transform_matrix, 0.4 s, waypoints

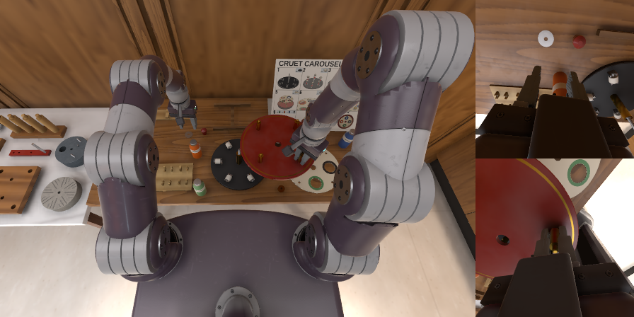R 350 -210 199, -1 -3 -100, -71 -71 2, 15. L 546 199 116, -2 -1 -100, -7 -100 1, 44. Base. Head 0 62. Camera 8 0 843, 47 0 -88, 0 -100 0
right matrix: 0.709 -0.705 -0.005 0.350 -0.705 -0.708 -0.028 -0.210 0.016 0.024 -1.000 0.199; gripper: 0.015
left matrix: 0.997 -0.072 -0.020 0.546 -0.072 -0.997 -0.010 0.199 -0.019 0.012 -1.000 0.116; gripper: 0.044
base: 0.000 0.000 0.000
head: -0.001 1.083

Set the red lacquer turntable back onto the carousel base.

right matrix: 0.714 -0.700 0.011 0.357 -0.700 -0.714 0.005 -0.114 0.004 -0.012 -1.000 0.224; gripper: 0.008
left matrix: 1.000 -0.005 -0.008 0.575 -0.005 -1.000 0.001 0.225 -0.008 -0.001 -1.000 0.051
